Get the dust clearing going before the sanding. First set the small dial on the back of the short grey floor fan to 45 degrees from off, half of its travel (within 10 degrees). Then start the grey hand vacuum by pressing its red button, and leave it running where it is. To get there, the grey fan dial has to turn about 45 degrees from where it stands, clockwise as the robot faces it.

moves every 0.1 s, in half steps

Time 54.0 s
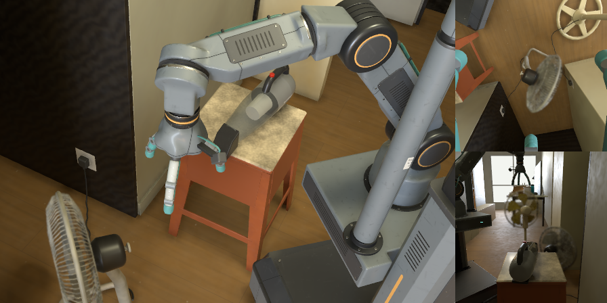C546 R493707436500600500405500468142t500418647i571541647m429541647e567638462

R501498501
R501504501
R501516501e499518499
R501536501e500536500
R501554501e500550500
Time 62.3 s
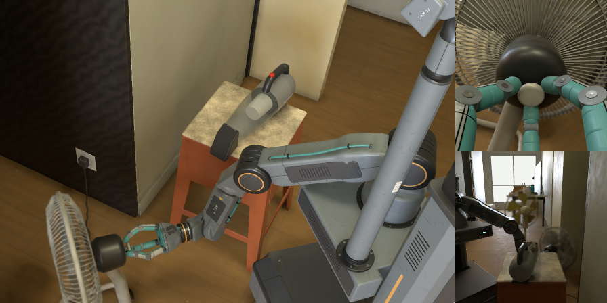C546 R457853489407500462463514592026t500479647i518511647m482510646e540778505

Rt500515493i482490490m517490490
hold
Rt500513494i484490491
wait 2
R504498501488500495500
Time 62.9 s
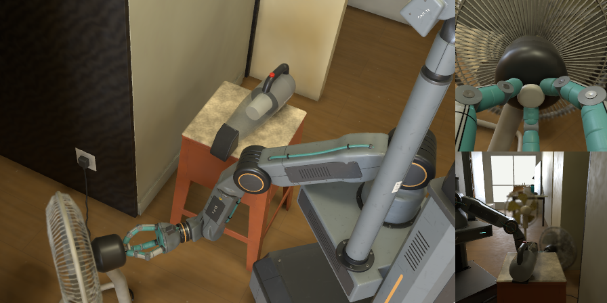C546 R457853489407500462463514592023t500481646i517510645m483510645e540778505

R504498501476500491500
R504498501460500485500
R504498501448500480500
R503498503439500474500
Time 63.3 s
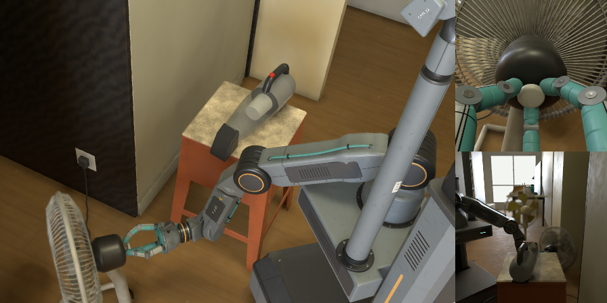C546 R457853489407500462464532588023t500481646i517510646m483510645e540778505

R503498503434500472500
R503498503432500473500
R504498504434500475500
R506498503444500478500
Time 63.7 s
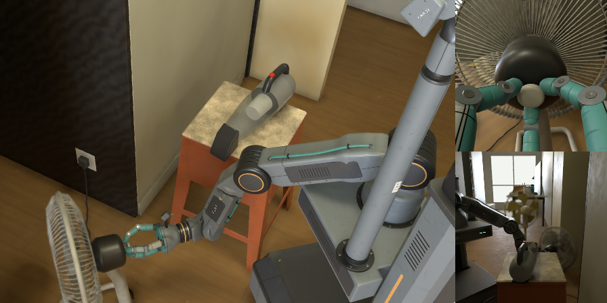C546 R457853489407500462472566569023t500481646i517510645m483510645e540778505

R504498501454500482500
R504498501470500489500
hold
hold
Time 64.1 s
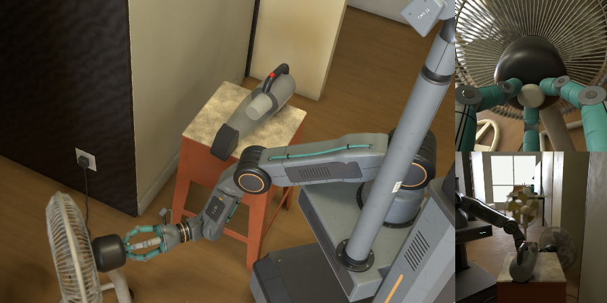C546 R457853489408500462477581555023t500481646i517510646m483510645e541779505

hold
R504498504499502499500
hold
hold
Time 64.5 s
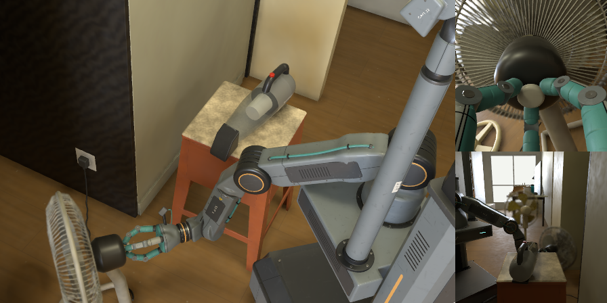C546 R457853489407500462478581554023t500481646i517510646m483510645e540778505

R503498503500500500500
hold
hold
Rm515490492
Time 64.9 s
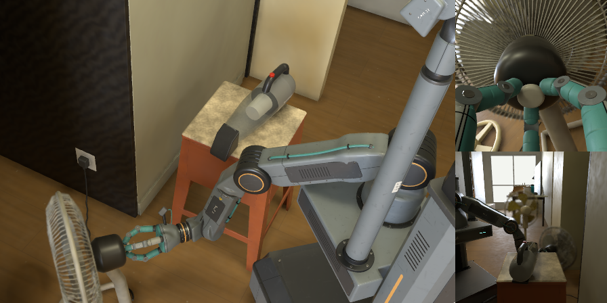C546 R457853489407500462478581554023t500481646i517510645m483510645e540778505

hold
hold
hold
hold
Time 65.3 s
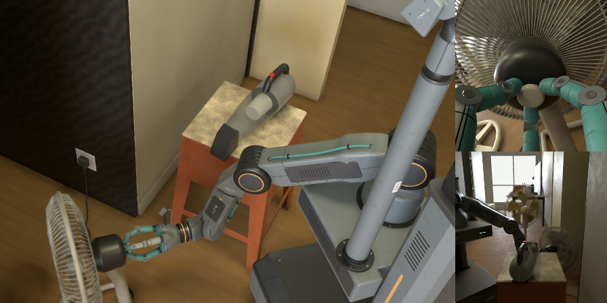C546 R457853489407500462478581554023t500481646i517510645m483510645e540778505

hold
hold
hold
hold
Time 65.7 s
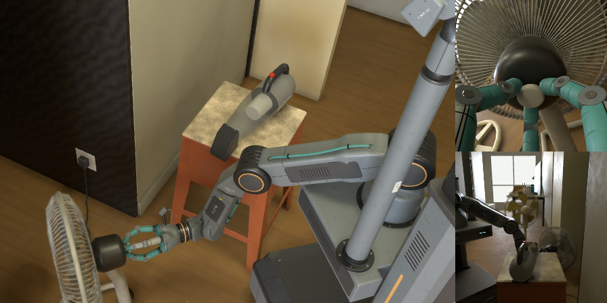C546 R457853489407500462478581554023t500481646i517510645m483510645e540778505

hold
hold
hold
hold
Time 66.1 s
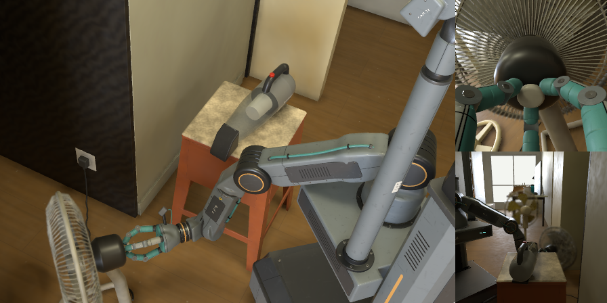C546 R457853489407500462478581554023t500481646i517510645m483510645e540778505

hold
hold
hold
hold
